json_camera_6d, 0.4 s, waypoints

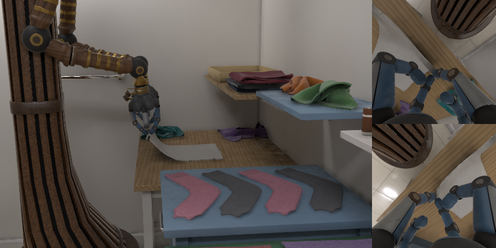R -168 31 1865, 12 93 34, 99 -15 6, 3, tips 0 -9 178, 34 0 132, 2 13 180, -34 0 133. L -186 -18 2091, 15 99 7, -99 15 -6, 1, tips 0 8 177, 34 0 132, -2 -13 180, -34 0 132. Camera 1282, -1 -98 -20
{"right": {"position": [-0.168, 0.031, 1.865], "rotation": [-0.104, -0.329, 0.939, 0.988, -0.147, 0.058], "gripper": 0.003, "thumb": [0.000, -0.009, 0.178], "index": [0.034, 0.000, 0.132], "middle": [0.002, 0.013, 0.180], "ring": [-0.034, 0.000, 0.133]}, "left": {"position": [-0.186, -0.018, 2.091], "rotation": [0.072, 0.060, -0.996, -0.986, 0.152, -0.062], "gripper": 0.001, "thumb": [0.000, 0.008, 0.177], "index": [0.034, 0.000, 0.132], "middle": [-0.002, -0.013, 0.180], "ring": [-0.034, 0.000, 0.132]}}

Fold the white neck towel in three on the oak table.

{"right": {"position": [-0.219, 0.089, 1.872], "rotation": [-0.096, -0.334, 0.938, 0.993, -0.093, 0.069], "gripper": 0.001, "thumb": [0.000, -0.003, 0.175], "index": [0.034, 0.000, 0.132], "middle": [0.000, 0.006, 0.176], "ring": [-0.034, 0.000, 0.133]}, "left": {"position": [-0.237, 0.041, 2.098], "rotation": [0.076, 0.057, -0.995, -0.993, 0.098, -0.070], "gripper": 0.000, "thumb": [0.000, 0.004, 0.175], "index": [0.034, 0.000, 0.132], "middle": [0.000, -0.006, 0.176], "ring": [-0.033, 0.000, 0.133]}}
